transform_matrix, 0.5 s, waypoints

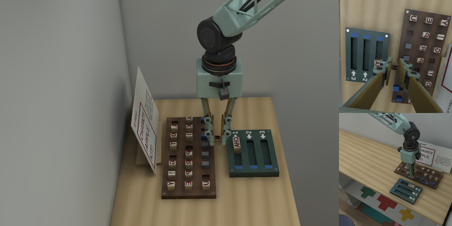R 613 606 964, 0 2 -100, 0 100 2, 19. Base. Camera -440 648 1850, 80 7 -60, 4 -100 -6
matrix: -1.000 0.002 0.003 0.613 0.002 1.000 0.016 0.606 -0.003 0.016 -1.000 0.964; gripper: 0.019
base: 0.000 0.000 0.000

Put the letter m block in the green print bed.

matrix: -1.000 0.000 0.000 0.599 0.000 1.000 -0.001 0.548 0.000 -0.001 -1.000 0.952; gripper: 0.011
base: -0.001 0.000 0.000
